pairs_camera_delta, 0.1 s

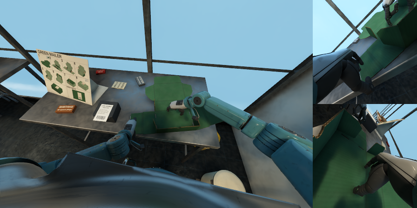R 120 54 683, 5 49 87, -94 -28 21, 48, tips 14 4 124, 15 90 125, 6 44 72. L -125 153 612, 1 45 89, 0 89 -45, 29, tips 16 -17 107, 16 -78 108, 6 -44 74. Base. Head 11 53. Camera 596, 0 -60 -80

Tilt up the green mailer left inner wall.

R: position x=+2 y=+3 z=+3 rotation rx=-0.4 ry=+0.6 rz=+0.0 grip=-1 thumb thumb_x=+1 thumb_y=+0 thumb_z=+0 index index_x=+0 index_y=-1 index_z=+0 middle middle_x=+0 middle_y=+0 middle_z=-1 | L: position x=+0 y=+7 z=+10 rotation rx=+0.4 ry=-0.5 rz=+0.4 thumb thumb_x=+0 thumb_y=+0 thumb_z=+0 index index_x=+0 index_y=+0 index_z=+0 middle middle_x=+0 middle_y=+0 middle_z=+0
